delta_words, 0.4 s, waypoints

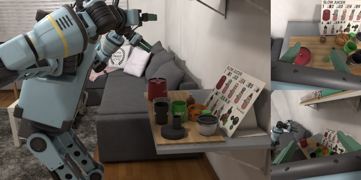R 10 40 949, 51 7 86, 86 -8 -51, 110. L 76 247 1634, 79 62 -5, -16 12 -98, 80. Base. Camera 1356, -1 30 95, 100 4 0

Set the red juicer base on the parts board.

R right 0 L right 17 down 92 away 36 tipnear 5 ccw 24 tipleft 6
